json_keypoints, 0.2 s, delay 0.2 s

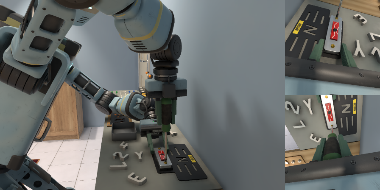R 446 -311 159, 1 0 -100, 100 -7 1, 29. L 457 -212 20, -8 -86 -50, -99 10 -1, 42. Base. Camera 235 -927 381, 22 95 -22, 97 -23 -1
{"right": {"points": [444.2, -310.3, 278.9, 421.5, -309.0, 158.5, 470.4, -312.4, 159.3]}, "left": {"points": [467.1, -108.0, 79.3, 426.3, -208.4, 19.2, 487.6, -214.8, 20.0]}, "base": [0.0, 0.0, 0.000]}

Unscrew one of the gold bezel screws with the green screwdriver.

{"right": {"points": [442.5, -312.4, 274.9, 436.0, -317.2, 154.8, 452.3, -305.6, 155.1]}, "left": {"points": [467.3, -108.4, 79.4, 432.0, -209.2, 19.2, 482.0, -214.5, 19.6]}, "base": [-0.1, -0.1, 0.000]}
